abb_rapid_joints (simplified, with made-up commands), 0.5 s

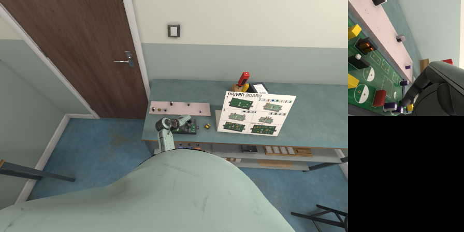R joints -24 1 96 -51 -79 27, 549 11 59, -4 -58 -81, 97 -21 10, 7, tips 19 38 149, 21 75 151, 8 52 87, -13 48 78. Torso joints 752. Base. Camera 98 16 899, 52 12 -84, 23 -97 0
MoveAbsJ [-23.6,0.7,96.3,-51.0,-78.6,27.3], v10, fine, tool0;
g_MoveTo 6.8;
Set_thumb [19.5,37.6,149.1];
Set_index [20.9,75.0,150.6];
Set_middle [8.1,52.0,86.7];
Set_ring [-13.2,48.3,78.0];
Set_torso [752.4];
Set_base [0.0,0.0,0.0];

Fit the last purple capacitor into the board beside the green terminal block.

MoveAbsJ [-17.7,12.1,87.4,-48.1,-85.3,34.2], v150, fine, tool0;
g_MoveTo 6.6;
Set_thumb [19.9,37.1,149.1];
Set_index [20.8,74.8,150.6];
Set_middle [8.1,52.1,88.6];
Set_ring [-13.2,48.6,79.3];
